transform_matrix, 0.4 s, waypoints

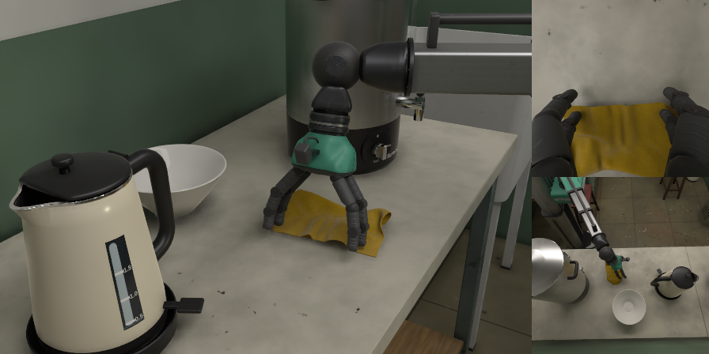R 462 -702 24, 31 3 -95, 9 -100 0, 122, tips 18 -69 147, 18 69 147, -18 69 147, -18 -69 147. Camera 1111 -345 479, -74 -51 -44, -55 83 -3
matrix: 0.946 0.089 0.313 0.462 0.083 -0.996 0.030 -0.702 0.314 -0.003 -0.949 0.024; gripper: 0.122; thumb: 0.018 -0.069 0.147; index: 0.018 0.069 0.147; middle: -0.018 0.069 0.147; ring: -0.018 -0.069 0.147

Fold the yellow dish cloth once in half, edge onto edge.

matrix: 0.968 0.089 0.236 0.462 0.086 -0.996 0.021 -0.702 0.237 0.000 -0.972 0.019; gripper: 0.123; ring: -0.018 -0.070 0.147
